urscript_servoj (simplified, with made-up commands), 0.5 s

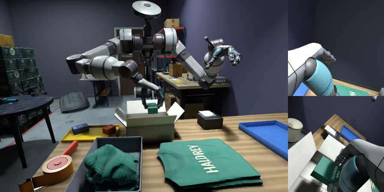R joints 72 45 -77 104 92 -53 -40, 601 -50 181, 6 5 -100, 3 100 5, 50, tips 22 22 153, 30 93 155, 5 92 154. L joints 22 39 6 126 39 -67 62, 660 310 412, 50 -57 -65, -85 -46 -25, 119, tips 21 13 152, 30 -130 154, 6 -130 154. Torso joints 561. Base. Camera 1473 -172 473, -96 8 -26, 9 100 -3
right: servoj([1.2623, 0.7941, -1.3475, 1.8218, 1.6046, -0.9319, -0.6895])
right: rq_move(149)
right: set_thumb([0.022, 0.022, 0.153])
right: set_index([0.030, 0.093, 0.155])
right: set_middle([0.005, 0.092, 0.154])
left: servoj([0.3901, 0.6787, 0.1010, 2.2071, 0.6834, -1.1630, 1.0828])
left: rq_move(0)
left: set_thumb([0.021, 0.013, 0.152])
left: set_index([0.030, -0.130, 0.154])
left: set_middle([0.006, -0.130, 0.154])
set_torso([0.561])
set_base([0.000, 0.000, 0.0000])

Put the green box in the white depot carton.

right: servoj([1.2475, 0.7335, -1.3599, 1.7175, 1.6553, -0.9944, -0.7573])
right: rq_move(180)
right: set_thumb([0.023, 0.035, 0.151])
right: set_index([0.030, 0.085, 0.154])
right: set_middle([0.006, 0.087, 0.153])
left: servoj([0.3888, 0.6785, 0.1023, 2.2048, 0.6864, -1.1597, 1.0810])
